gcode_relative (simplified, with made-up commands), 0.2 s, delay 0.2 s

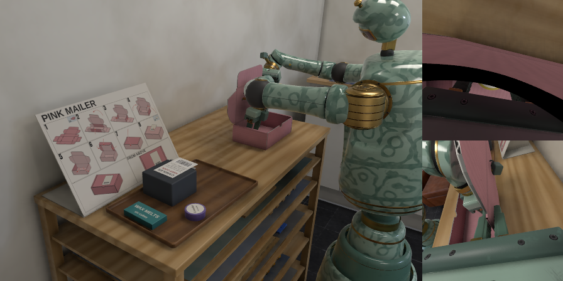R 579 -153 167, -4 87 -50, 100 5 0, 8. L 542 -41 19, 18 0 -98, 0 -100 0, 57. Base. Camera -126 1254 606, 51 -76 -39, -83 -56 2

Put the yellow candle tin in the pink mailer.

T1 G91 G1 X0.0 Y0.0 Z0.0 A0.0 B0.0 C0.0 S0.0
T2 G91 G1 X0.1 Y0.7 Z0.2 A0.0 B0.0 C0.0 S71.5
